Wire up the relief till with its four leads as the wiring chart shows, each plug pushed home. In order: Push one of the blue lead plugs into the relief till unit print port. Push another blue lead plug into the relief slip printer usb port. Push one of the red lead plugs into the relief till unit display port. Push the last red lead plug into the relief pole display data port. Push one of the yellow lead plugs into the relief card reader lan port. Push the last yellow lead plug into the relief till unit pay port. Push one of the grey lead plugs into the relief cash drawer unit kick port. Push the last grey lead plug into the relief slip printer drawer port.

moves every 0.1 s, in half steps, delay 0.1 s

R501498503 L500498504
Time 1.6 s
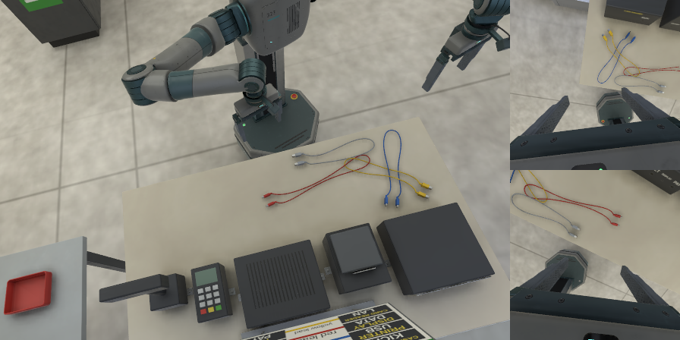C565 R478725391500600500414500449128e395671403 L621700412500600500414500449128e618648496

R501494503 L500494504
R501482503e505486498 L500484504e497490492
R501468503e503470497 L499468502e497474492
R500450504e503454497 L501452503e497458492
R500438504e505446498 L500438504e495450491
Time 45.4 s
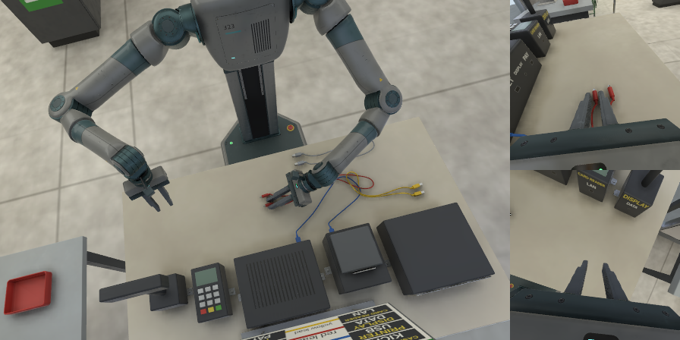C565 R390751333504598480411495455036e322694401 L480786342425564483477500597011e586732418

hold
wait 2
L502488502
L500472502
L500444500500498500500
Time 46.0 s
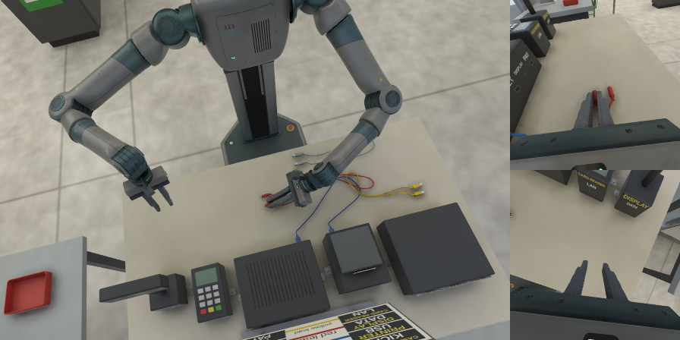C565 R390751333504598480411495455036e322694401 L480785342425564483477500597011e586732418

L497424494500494500500e516462481
L488422475500480500500e508462477
L476436454500464500500e492474473
L466458435500446500500e468502475
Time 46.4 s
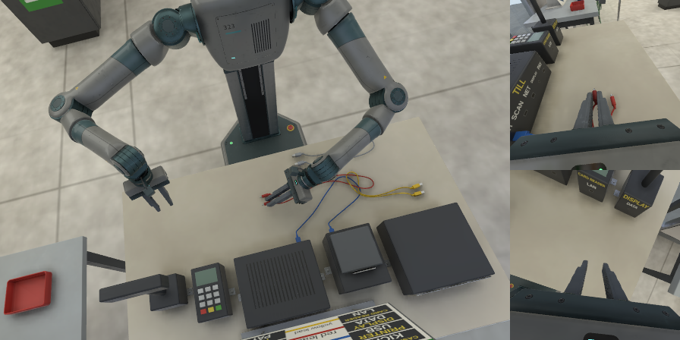C565 R390751333504598480411495455036e322694401 L479774340427564478471500596011e589727416

L461472422498434500500
L465480417498426502500
L473482417498420502500
L487484425498416502500
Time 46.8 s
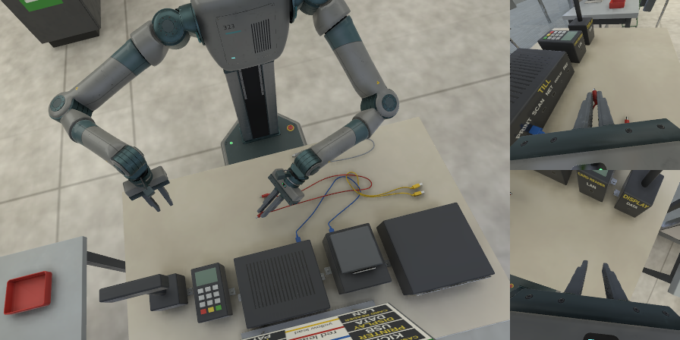C565 R389751333504598480411495455036e322694401 L473770327440565453438500579011e581729412

L498484434498412502500
L511486449498408500500
L521486468498406500500
L529486487498406500500
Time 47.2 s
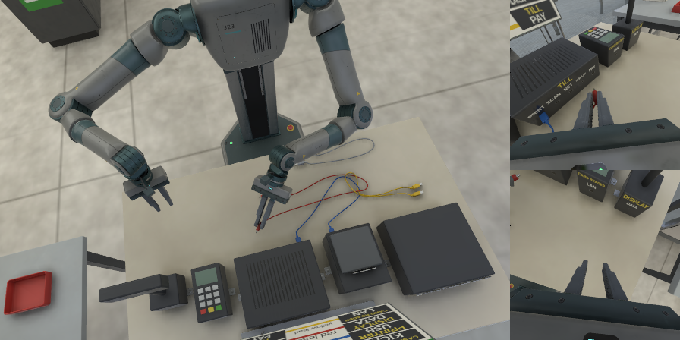C565 R390751333504598480411495455036e322694401 L472768316469565430408499540011e563742412

L532488503498410500500
L531498509498422500500e386524500
L528510503498438498500
L523520492500458498500
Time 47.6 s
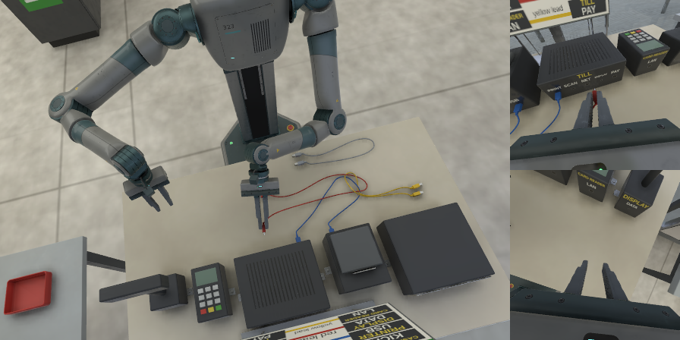C565 R389751333504598480411495455036e322694401 L477767315506564423400499492011e541750413

L515522485
L511518487
L507510495
hold
